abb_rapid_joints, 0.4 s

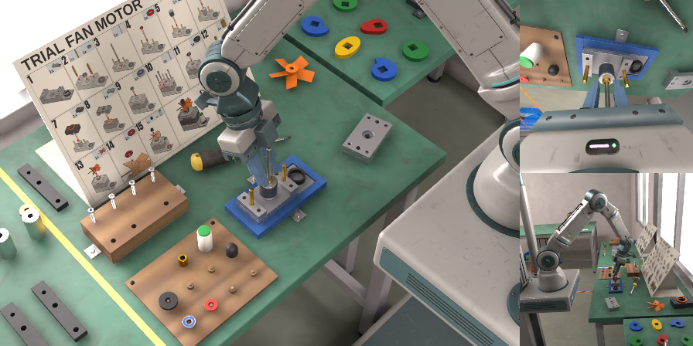R joints -15 41 19 108 -7 54 23, 403 231 93, -37 -8 -93, 25 -97 -1, 25. Torso joints 556. Base. Camera -168 802 1117, 45 -43 -78, -69 -72 0
MoveAbsJ [-15.5,41.3,19.4,107.8,-6.6,53.8,23.2], vmax, fine, tool0;
g_MoveTo 24.6;
Set_torso [556.3];
Set_base [0.0,0.0,0.0];

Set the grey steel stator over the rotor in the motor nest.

MoveAbsJ [-13.9,32.8,21.2,106.7,-3.9,63.0,22.1], vmax, fine, tool0;
Set_base [0.1,0.0,0.0];
